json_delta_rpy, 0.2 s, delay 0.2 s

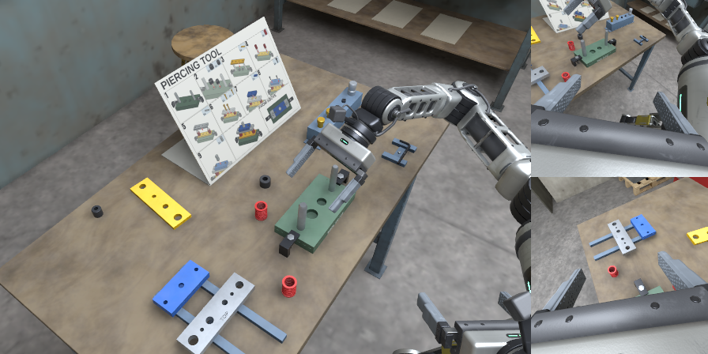R 490 -171 230, 52 64 -57, 78 -63 0, 110. L 250 69 304, 23 -83 -50, -97 -23 -5, 110. Base. Camera 471 411 879, 13 -67 -73, -98 -19 0

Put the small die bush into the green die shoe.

{"base": {"forward": 6.8, "left": 0.0, "turn_left": -1.9}}
